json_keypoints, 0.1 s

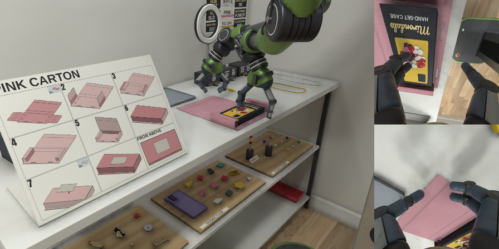R 623 -194 24, -3 -4 -100, -74 -67 5, 44, tips 0 -31 129, 12 30 130, -12 30 130. L 357 -84 44, 9 1 -100, -100 5 -8, 100, tips 0 59 145, 12 -58 147, -12 -58 147. Base. Camera -123 840 429, 60 -69 -40, -76 -65 0
{"right": {"points": [626.5, -189.8, 144.0, 646.5, -172.8, 22.6, 598.8, -215.4, 25.7], "thumb": [0.0, -30.7, 129.4], "index": [11.5, 30.3, 130.5], "middle": [-11.5, 30.5, 130.3]}, "left": {"points": [346.3, -85.1, 163.6, 297.0, -80.6, 39.0, 416.2, -87.0, 49.2], "thumb": [0.0, 59.0, 145.4], "index": [11.5, -57.8, 146.5], "middle": [-11.5, -58.0, 146.5]}, "base": [0.0, 0.0, 0.000]}

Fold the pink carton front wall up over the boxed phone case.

{"right": {"points": [629.1, -188.5, 140.1, 647.4, -172.8, 18.3, 599.6, -215.5, 22.5], "thumb": [0.0, -30.8, 129.3], "index": [11.5, 30.1, 130.5], "middle": [-11.5, 30.3, 130.2]}, "left": {"points": [332.3, -80.7, 148.8, 285.1, -77.5, 23.3, 404.2, -84.2, 35.7], "thumb": [0.0, 58.8, 145.4], "index": [11.5, -58.2, 146.5], "middle": [-11.5, -58.4, 146.5]}}
